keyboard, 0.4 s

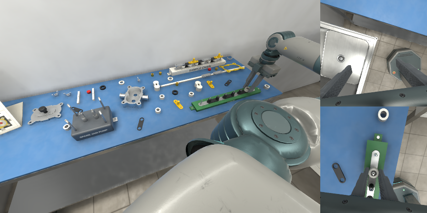R 503 490 558, 1 100 0, 32 0 -95, 27. L -618 226 -123, 0 100 0, 72 0 70, 128. Base. Head -44 49. Camera 533, 0 76 65, 100 0 0

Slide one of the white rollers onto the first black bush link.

R> f1 x27
